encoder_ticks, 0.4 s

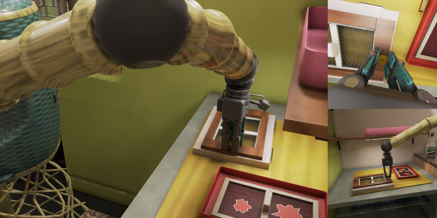R joints 121 36 52 109 109 66 92, 709 -140 67, 0 0 -100, -53 -85 0, 23. Torso joints 534. Camera 456 -902 564, 7 89 -45, 100 -7 0
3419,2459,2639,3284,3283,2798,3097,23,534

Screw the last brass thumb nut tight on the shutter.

3446,2439,2598,3282,3311,2766,3442,13,534
